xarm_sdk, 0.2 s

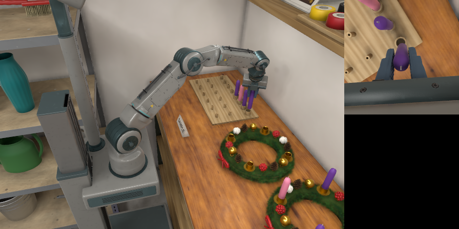R 718 217 142, 12 23 -97, 87 -49 0, 21. Base. Camera 84 -814 909, 16 77 -61, 97 -22 -2
arm.set_servo_cartesian([718.4, 216.7, 142.3, -179.8, -14.9, 60.6])
arm.set_gripper_position(166)
base.move(0.0, 0.0, 0.0)

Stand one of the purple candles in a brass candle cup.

arm.set_servo_cartesian([715.6, 171.8, 164.4, -179.8, -14.9, 59.2])
arm.set_gripper_position(145)
